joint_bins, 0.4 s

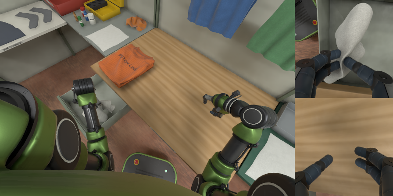R joints 13 -4 144 45 -97 130, 449 -204 981, 35 7 -93, -51 -82 -26, 39, tips 0 -28 145, 12 27 146, -12 28 147. L joints 30 -8 131 -16 -91 -157, 366 409 860, -4 -8 -100, 53 84 -9, 3, tips 0 8 142, 12 -12 146, -12 -12 146. Torso joints 568. Base. Head 15 60. Camera 96 18 1557, 48 13 -87, 26 -97 0

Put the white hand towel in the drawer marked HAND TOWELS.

128 128 128 128 128 128 79 128 128 128 128 128 128 128 128 128 132 129 115 133 132 129 0 128 128 128 128 128 128 128 128 128 128 128 128 128 128 128
